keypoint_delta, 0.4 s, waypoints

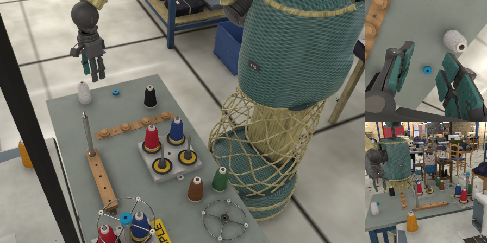R -284 800 1028, 0 100 0, -65 0 76, 45. Base. Camera 980, 4 71 70, 100 -6 0

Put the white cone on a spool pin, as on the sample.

R435544538498500500498499500 B500500500
